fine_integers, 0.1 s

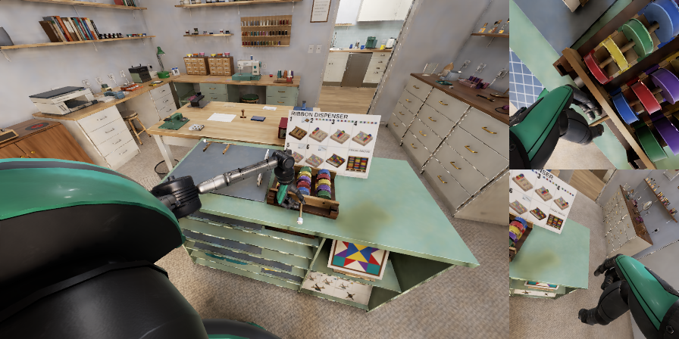R 517 -231 387, -1 0 -100, 100 2 -1, 46, tips 15 5 124, 15 89 126, 7 44 74, -10 40 66, -22 39 60. L 551 170 51, 24 -73 -64, 26 -58 77, 14, tips 15 -32 125, 24 -61 126, 6 -61 125, -10 -41 63, -22 -40 57. Base. Head 36 38. Camera 107 51 594, 61 46 -65, 59 -81 -2
51740,-23090,38707,-21976,-22333,84,4642,1509,484,12419,1456,8877,12564,656,4374,7425,-990,3996,6564,-2158,3883,5983,55116,17047,5131,22261,4378,1376,1427,1475,-3167,12486,2443,-6120,12602,644,-6068,12519,-1010,-4067,6345,-2181,-3981,5741,0,0,0,6305,6687

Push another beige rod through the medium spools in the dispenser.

51741,-23088,38706,-21975,-22334,91,4706,1508,484,12416,1458,8938,12561,658,4378,7359,-991,3995,6569,-2135,3886,5993,54461,17352,5548,22248,4381,1378,1421,1484,-3099,12484,2341,-6063,12497,642,-6079,12517,-1010,-4066,6476,-2175,-3979,5898,-1,5,1,6298,6686
